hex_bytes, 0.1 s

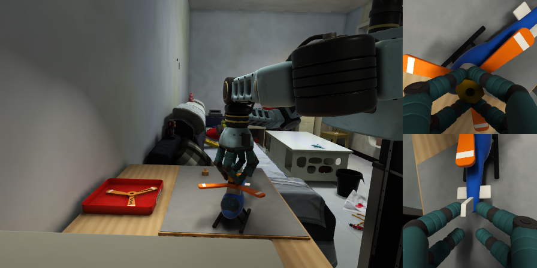R 145 260 769, 6 79 -62, -91 30 29, 13, tips 19 -15 131, 19 15 131, -19 15 131, -19 -15 131. L 92 223 615, 0 100 0, 89 0 45, 0, tips 21 5 129, 19 -10 130, -19 -3 128, -19 7 129. Base. Camera 1114, 1 18 98, 100 -3 0

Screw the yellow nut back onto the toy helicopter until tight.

800800800800800800E1C800800800800800800800800800800800800800800800804801968FFF800800800800800800800800800800800800800800800
